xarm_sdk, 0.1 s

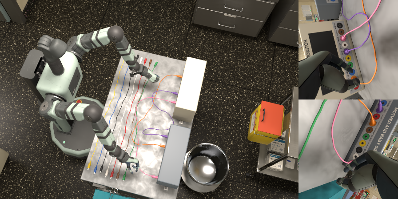R 593 -377 90, 34 -69 -64, 75 61 -26, 9, tips 13 25 105, 13 55 105, 5 37 62, -8 34 55. L 572 259 95, 42 55 -72, -79 62 1, 9, tips 13 -24 105, 13 -54 105, 6 -37 61, -8 -34 55. Base. Camera 720 -692 2026, -7 37 -92, 97 25 2
right.set_servo_cartesian([592.9, -376.6, 89.8, -157.9, 46.0, 145.7])
right.set_gripper_position(90)
right.move_thumb(12.8, 24.5, 104.9)
right.move_index(12.6, 54.6, 105.4)
right.move_middle(5.5, 36.7, 62.4)
right.move_ring(-8.5, 33.8, 55.3)
left.set_servo_cartesian([571.6, 258.6, 95.2, 178.9, 43.6, -128.9])
left.set_gripper_position(95)
left.move_thumb(12.7, -24.0, 104.6)
left.move_index(12.9, -54.3, 105.4)
left.move_middle(5.6, -36.8, 61.2)
left.move_ring(-8.4, -33.8, 55.3)
base.move(0.0, 0.0, 0.0)

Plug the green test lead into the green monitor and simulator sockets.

right.set_servo_cartesian([569.8, -381.5, 81.5, -165.4, 47.1, 127.2])
right.set_gripper_position(88)
right.move_thumb(12.8, 25.0, 104.3)
right.move_index(12.5, 54.4, 105.4)
right.move_middle(5.5, 36.0, 62.0)
right.move_ring(-8.5, 33.9, 54.6)
left.set_servo_cartesian([555.2, 301.0, 85.6, 178.5, 43.9, -115.6])
left.move_thumb(12.5, -23.9, 104.5)
left.move_index(13.3, -54.3, 105.4)
left.move_middle(5.6, -36.9, 62.0)
left.move_ring(-8.4, -34.0, 55.0)
